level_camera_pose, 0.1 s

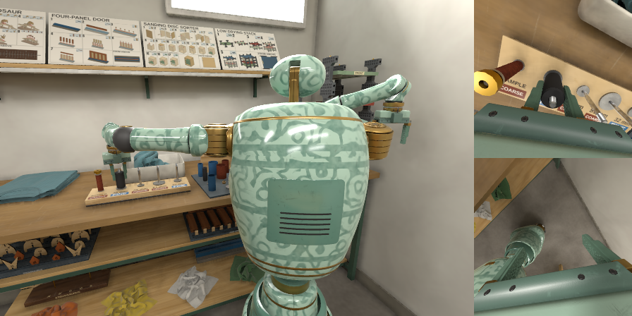R 610 178 915, 0 100 0, 100 0 -7, 110. L -551 355 1007, -1 100 1, 86 0 51, 37. Base. Camera 445, 0 26 97, 100 1 0
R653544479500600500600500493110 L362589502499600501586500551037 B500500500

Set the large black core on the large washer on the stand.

L362589502498600501586501551049
